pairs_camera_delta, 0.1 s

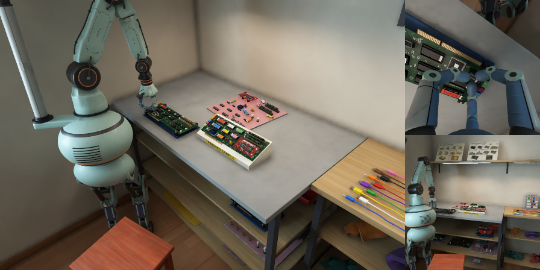R -279 -142 1617, 6 83 55, -63 -40 67, 13, tips 0 -14 132, 14 7 132, -13 6 132. Base. Camera 805, -6 -83 -55

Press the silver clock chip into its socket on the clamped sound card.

position x=+1 y=+5 z=+3 rotation rx=+0.1 ry=+0.0 rz=-0.1 grip=-13 thumb thumb_x=+0 thumb_y=+1 thumb_z=+0 index index_x=-5 index_y=-1 index_z=-3 middle middle_x=+5 middle_y=-2 middle_z=-3 | base forward=+0 left=+0 turn_left=+0.0
